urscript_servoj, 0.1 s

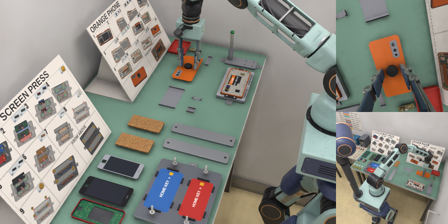R joints 14 62 -34 70 35 58 38, 554 -335 32, 0 -1 -100, 100 0 0, 46. Torso joints 399. Base. Camera 177 984 933, 25 -72 -64, -94 -34 2
servoj([0.2431, 1.0757, -0.5954, 1.2181, 0.6066, 1.0203, 0.6651])
rq_move(169)
set_torso([0.399])
set_base([0.000, 0.000, 0.0000])

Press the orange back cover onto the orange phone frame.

rq_move(214)
